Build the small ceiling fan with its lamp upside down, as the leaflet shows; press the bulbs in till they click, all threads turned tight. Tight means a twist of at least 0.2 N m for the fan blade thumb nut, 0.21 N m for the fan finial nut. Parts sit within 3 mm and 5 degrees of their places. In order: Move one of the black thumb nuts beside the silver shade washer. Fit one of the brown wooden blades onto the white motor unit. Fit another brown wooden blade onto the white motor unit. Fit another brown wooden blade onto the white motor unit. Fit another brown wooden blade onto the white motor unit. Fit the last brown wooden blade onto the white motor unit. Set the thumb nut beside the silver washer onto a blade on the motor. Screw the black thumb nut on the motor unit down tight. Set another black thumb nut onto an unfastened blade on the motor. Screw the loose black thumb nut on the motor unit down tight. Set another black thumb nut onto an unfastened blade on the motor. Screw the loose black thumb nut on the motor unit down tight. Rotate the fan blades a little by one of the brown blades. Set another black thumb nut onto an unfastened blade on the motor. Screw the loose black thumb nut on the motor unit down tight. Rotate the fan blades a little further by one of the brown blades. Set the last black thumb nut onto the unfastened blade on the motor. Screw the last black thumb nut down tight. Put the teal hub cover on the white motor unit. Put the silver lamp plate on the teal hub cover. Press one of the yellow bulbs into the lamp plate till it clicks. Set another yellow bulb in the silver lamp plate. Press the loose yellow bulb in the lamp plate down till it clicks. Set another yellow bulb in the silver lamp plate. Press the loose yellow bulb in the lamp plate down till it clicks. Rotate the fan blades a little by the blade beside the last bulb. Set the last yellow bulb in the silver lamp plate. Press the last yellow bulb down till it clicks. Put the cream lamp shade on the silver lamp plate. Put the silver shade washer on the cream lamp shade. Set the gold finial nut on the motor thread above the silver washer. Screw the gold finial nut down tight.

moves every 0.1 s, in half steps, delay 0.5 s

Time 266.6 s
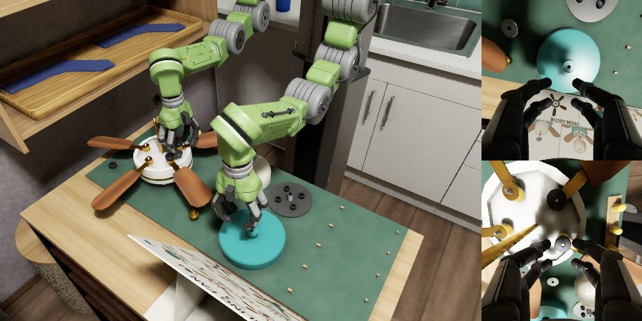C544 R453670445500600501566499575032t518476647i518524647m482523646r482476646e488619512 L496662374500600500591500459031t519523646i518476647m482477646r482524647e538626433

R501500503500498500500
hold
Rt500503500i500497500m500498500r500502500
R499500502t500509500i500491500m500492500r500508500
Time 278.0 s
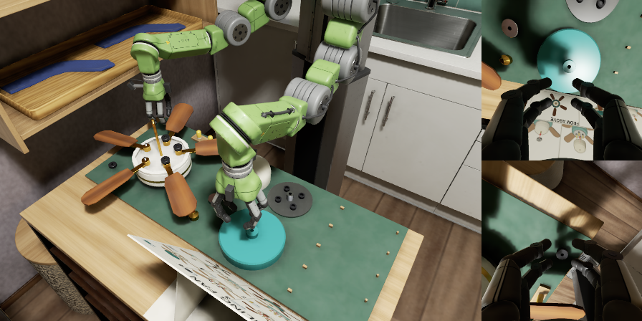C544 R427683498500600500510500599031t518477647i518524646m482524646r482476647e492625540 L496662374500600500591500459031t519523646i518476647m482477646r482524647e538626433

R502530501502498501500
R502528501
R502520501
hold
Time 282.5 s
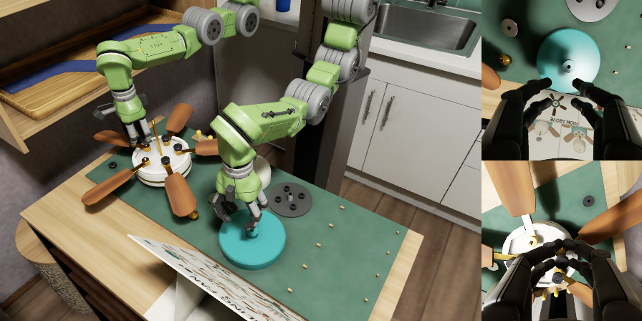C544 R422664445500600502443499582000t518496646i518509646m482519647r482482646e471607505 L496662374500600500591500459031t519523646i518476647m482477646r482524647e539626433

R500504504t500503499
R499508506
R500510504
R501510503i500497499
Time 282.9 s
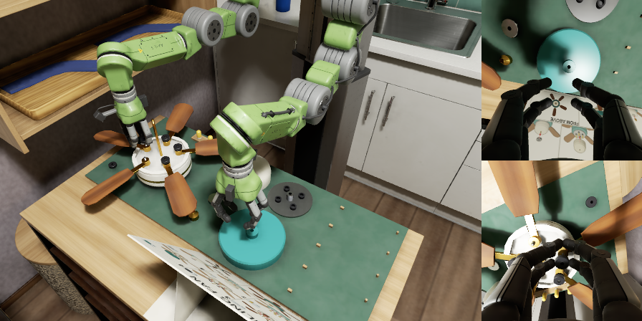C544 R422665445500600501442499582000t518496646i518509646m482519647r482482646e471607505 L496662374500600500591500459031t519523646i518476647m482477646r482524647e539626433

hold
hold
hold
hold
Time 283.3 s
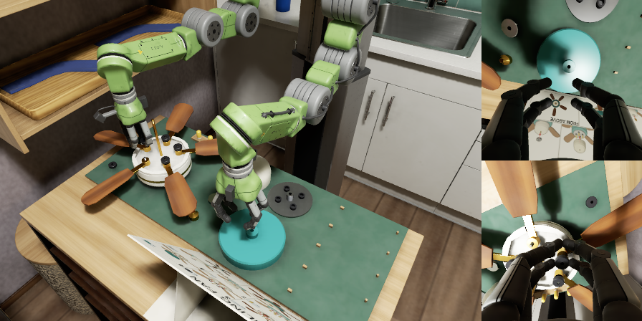C544 R422666445500600501442499582000t518496646i518508646m482519647r482482646e471608505 L496662374500600500591500459031t519523646i518476647m482477646r482524647e538626433

R500504504
R500508504500506500500
R499506509500542500500t500502499
R497500514500580500500
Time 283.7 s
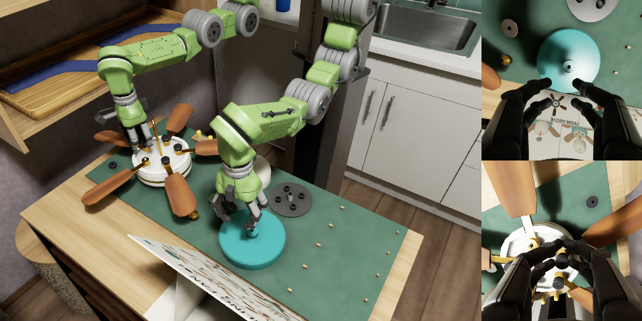C544 R422667445500600501442499582000t518496646i518509646m482519647r482482646e471609505 L496662374500600500591500459031t519523646i518476647m482477646r482524647e538626433

R497500517500596500500r500506499
R499500518500598500500
R503498518500600500500
R506500517500600500500
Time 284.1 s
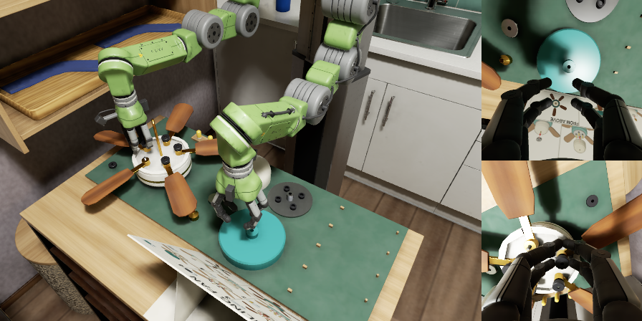C544 R422669445500600501447499585000t518496646i518509646m482519647r482482646e471610505 L496662374500600500591500459031t519523646i518476647m482477646r482524647e538626433

R509500517500600500500
R511500513500600500500r500506498
R514500512500600500500
R515500511500600500500
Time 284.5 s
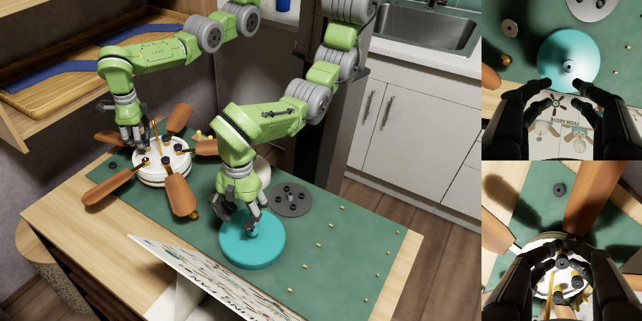C544 R421669448501600500514499599000t518495646i518509646m482518647r482482647e471614507 L496662374500600500591500459031t519523646i518476647m482477646r482524647e538626433

R515500506501600498500
R516498504501592498500r500506498
R510498503500558500500t500497500i500502500m500498499r500503499
Rt500486501i500511501m500502500r500498500
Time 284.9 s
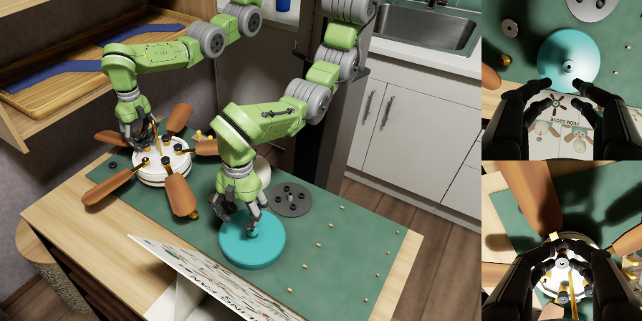C544 R423669451500600500578500563000t518495646i518509646m482519646r482482647e472619509 L496662374500600500591500459031t519523646i518476647m482477646r482524647e538626433

Rt500480501i500517501m500505501r500495500
Rt500483500m500505500r500494500
R501498503500500500500t500491500i500508500
Rt500498500r500498500
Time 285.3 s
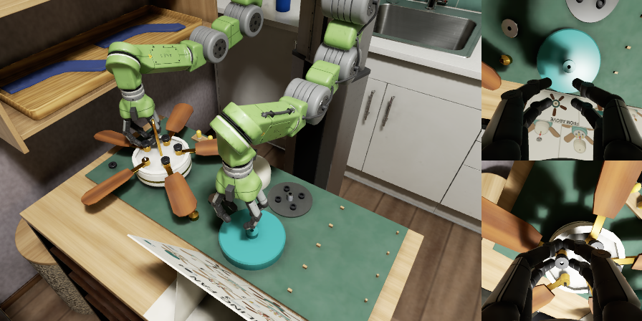C544 R426669452500600499600500499000t518495646i518509646m482518646r482482647e474624510 L496662374500600500591500459031t519523646i518476647m482477646r482524647e538626433

hold
hold
hold
R495500501500452500500t500501500i500499500
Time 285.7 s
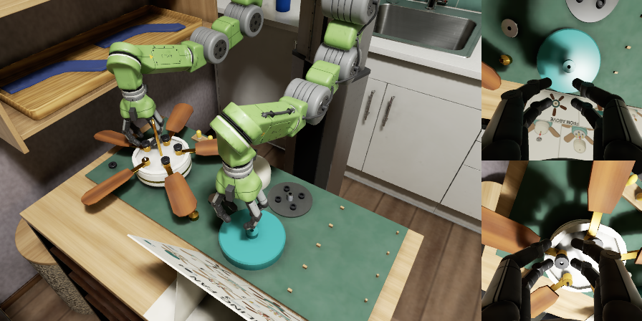C544 R426669452500600500600499495032t518476647i518524647m482523647r482477647e474625510 L496662374500600500591500459031t519523646i518476647m482477646r482524647e538626433

R487502499500402500500
R483502497500382500500
R485500494499382502500
R489500491499382502500
R493500489499382502500
R495498485499382502500
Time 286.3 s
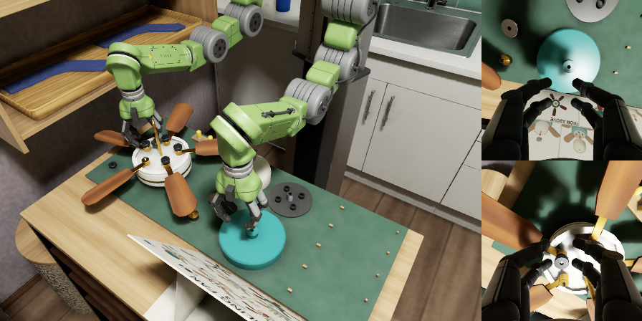C544 R425669452501600500598499519033t518476647i518525647m482524646r482476647e474624510 L496662374500600500591500459031t519523646i518476647m482477646r482524647e538626433

R499500486500382500500t500503500i500496500m500498500r500503500
R503498486500382500500t500506500i500494500m500495500r500506500
R505498487498388499500
R505498491497426501500t500505500i500495500m500495500r500506500
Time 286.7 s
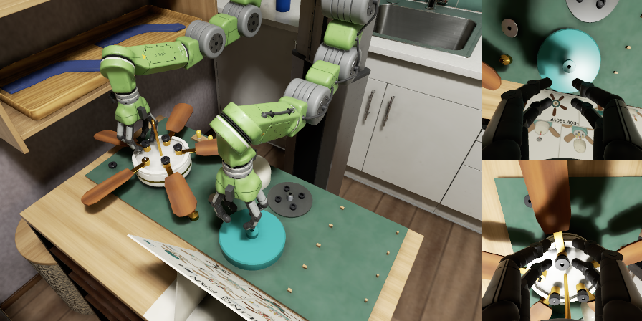C544 R422669450500600500548500588032t518476647i518524647m482524646r482476647e472619508 L496662374500600500591500459031t519523646i518476647m482477646r482524647e538626433

R503498499499476502500t500501500i500499500m500498500r500501500
R499498511500540500500t500507497i500489496m500489496r500511496
R496498516500590500500t500515493i500477489m500477490r500523489
R498500520498614499500t500520490i500472485m500470485r500530484
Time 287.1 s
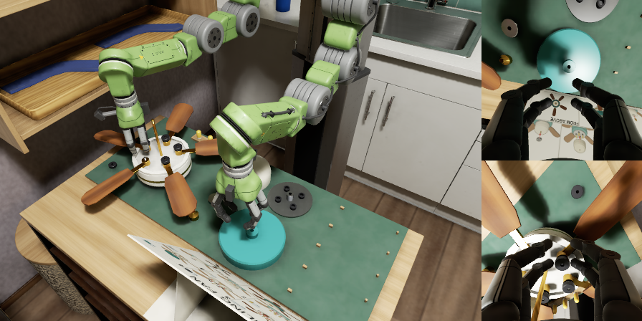C544 R422670447500600501473499596026t518479647i518521647m482522646r482478647e471613506 L496662374500600500591500459031t519523646i518476647m482477646r482524647e538626433

R501498522500618500500t500513494i500482490m500472487r500528486
R506496522500618500500t500491504i500512506m500497501r500501501
R510498519500618500500i500513506
R513498517500618500500
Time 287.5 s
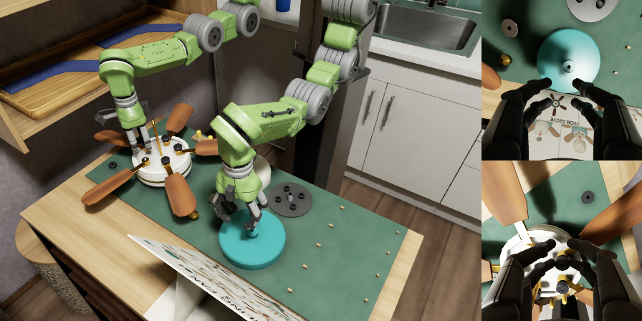C544 R422669446500600500454500589016t518484646i518516646m482520647r482482647e471613506 L496662374500600500591500459031t519523646i518476647m482477646r482524647e538626433

R515500513500618500500m500495500
R517500510500618500500r500504499
R517500507501610498500t500497500i500504500m500498499r500502499
R511500504501574498500t500492500i500508500m500503499r500496499
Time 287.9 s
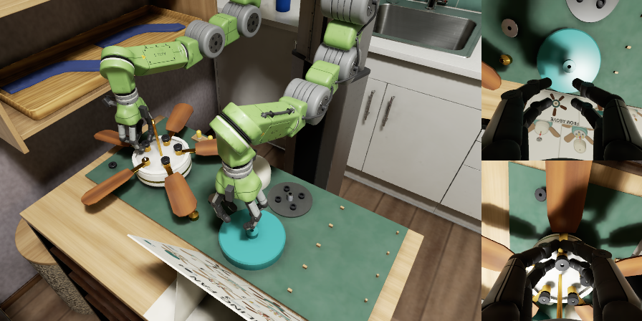C544 R421670449500600500537500593000t518492643i518504642m482518646r482483646e471618508 L496662374500600500591500459031t519523646i518476647m482477646r482524647e539626433

R503500502500526500500m500504498
R495498501500462500500m500505499r500496499
R487498499500408500500
R484498496500386500500
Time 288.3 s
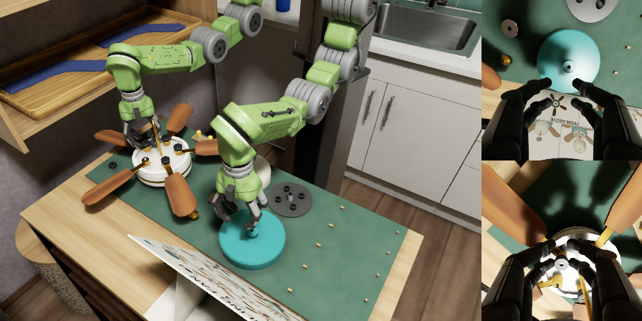C544 R425669452499600500598501521016t518484646i518516646m482519648r482481648e473624510 L496662374500600500591500459031t519523646i518476647m482477646r482524647e538626433

R485498494500382500500
R489498491500382500500
R493498489500382500500
R496498486499382502500
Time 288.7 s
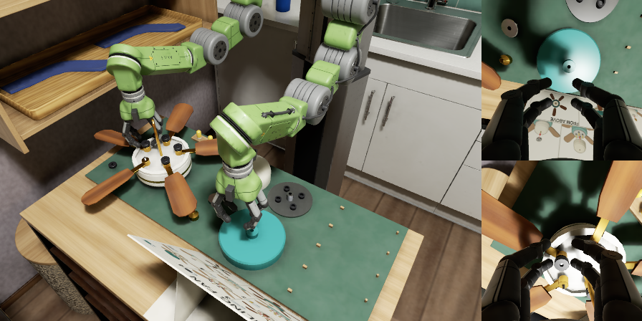C544 R425670452500600500598500520031t518476646i518523647m482523646r482477646e474625510 L496662374500600500591500459031t519523646i518476647m482477646r482524647e538626433

R500498484497384501500t500502500i500497500m500498500r500502500
R503498486498384499500t500504500i500495500m500495500r500504500
R505498487500390500500t500504500r500504500
R505498491500426500500t500504500i500495500m500495500r500504500
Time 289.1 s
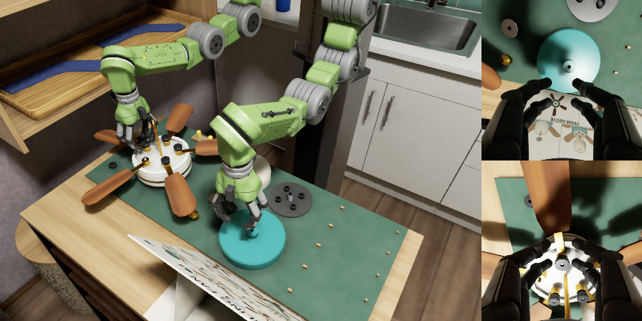C544 R422670450500600501547499588032t518476646i518524647m482524646r482476646e471620508 L496662374500600500591500459031t519523646i518476647m482477646r482524647e538626433

R503498499500474500500t500504500i500496500m500495500r500504500
R498498508499538502500t500502500i500499500m500499500r500501500
R496498516499592502500t500506498i500490497m500488496r500510497
R497498521498614499500t500516493i500476489m500474488r500525489
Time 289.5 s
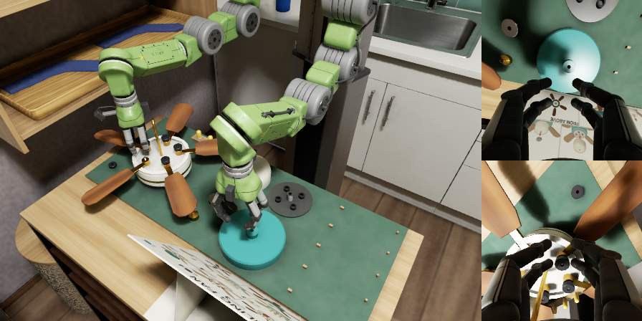C544 R422669446500600500463500593026t518479646i518521647m482521646r482478646e471615506 L496662374500600500591500459031t519523646i518476647m482477646r482524647e538626433

R501500522498618499500t500525487i500464478m500461477r500537479
R505498519500618500500t500519489i500472482m500462477r500537478
R510498519500618500500t500492504i500513506m500499501r500501501
R513498517500618500500t500491504i500515506m500499501
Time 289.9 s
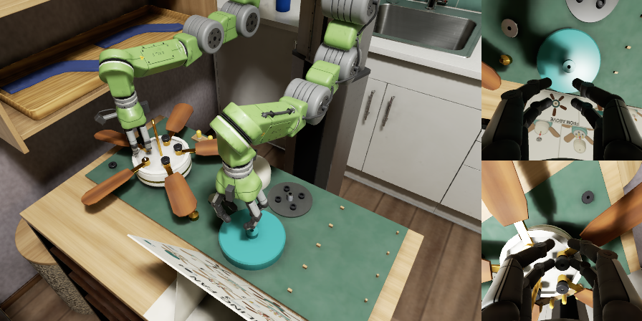C544 R422670446500600500463500593018t518483646i518517646m482520647r482481646e471614505 L496662374500600500591500459031t519523646i518476647m482477646r482524647e538626433

R515498513501618498500t500491504m500498501r500501501
R517500510501618498500r500503500
R517500507500610500500t500495501i500506501m500500499r500500499
R511500504500574500500t500492500i500509501m500505499r500495500
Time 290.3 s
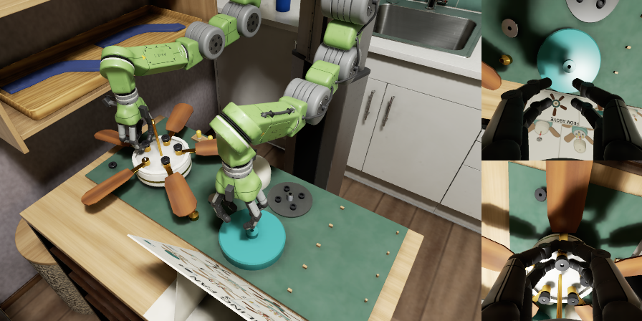C544 R422670450500600500547500588000t518492642i518502640m482517646r482483645e471619508 L496662374500600500591500459031t519523646i518476647m482477646r482524647e538626433

R505500503501526498500m500506499r500494499
R495498501500462500500t500497500i500504500r500494499
R487498499500410500500m500502500r500498500
R484498496500386500500
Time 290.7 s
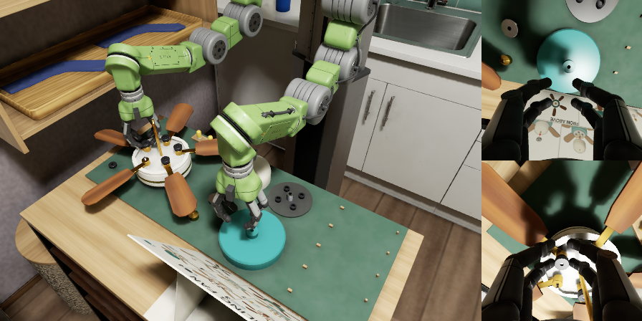C544 R425669452500600500598500520018t518483647i518517646m482519648r482481647e473625510 L496662374500600500591500459031t519523646i518476647m482477646r482524647e538626433

R485498494500382500500r500501500
R489498491500382500500
R491498488499382502500
R495498485499382502500
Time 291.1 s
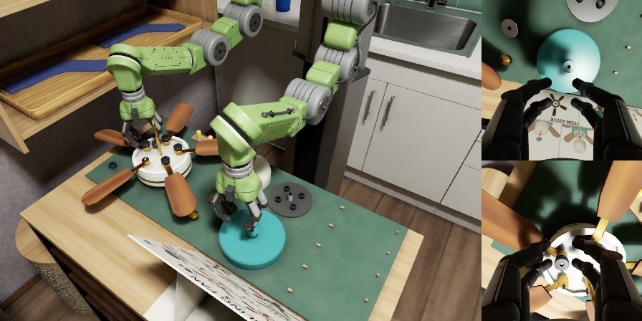C544 R425670452500600500599500510032t518476647i518524647m482524647r482476647e474626510 L496662374500600500591500459031t519523646i518476647m482477646r482524647e538626433

R499498486500382500500t500503500i500497500m500497500r500503500
R503498486500382500500t500505500i500495500m500495500r500505500
R506498485498390499500t500505500i500495500m500495500
R507500492498426499500t500505500i500495500m500495500r500505500
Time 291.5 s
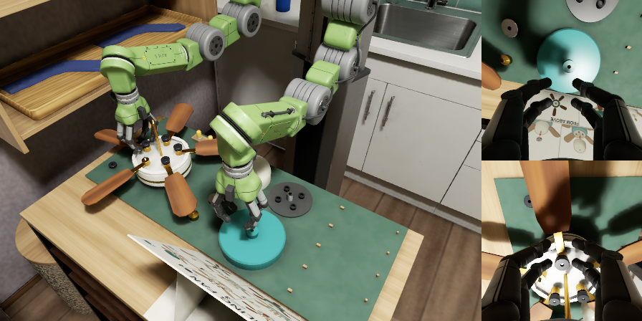C544 R422670450500600500548499588031t518476647i518524647m482524647r482476647e471621508 L496662374500600500591500459031t519523646i518476647m482477646r482524647e538626433

R503498499499474502500t500503499i500496499m500496499r500504499
R497498510499538502500t500511495i500483493m500482493r500517493
R496498516500592500500t500520490i500471485m500468484r500530485
R497498521500614500500t500522488i500469482m500463479r500536480
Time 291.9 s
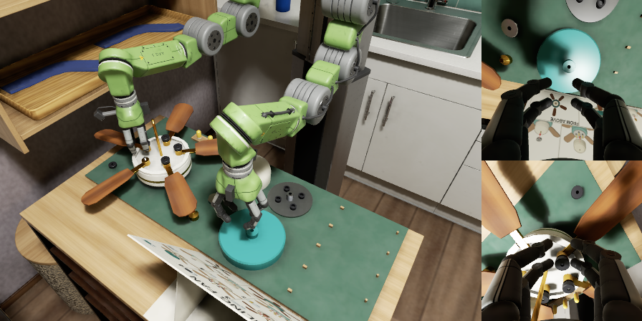C544 R422670446500600501463499593024t518480647i518520647m482521647r482479647e471615506 L496662374500600500591500459031t519523646i518476647m482477646r482524647e538626433

R500496521500618500500t500514493i500481489m500466481r500533482
R505496519500618500500t500507497i500490495m500474488r500526488e505516512
R510496519500618500500t500490504i500514506m500499501r500501501
R512496516500618500500t500489504i500514506
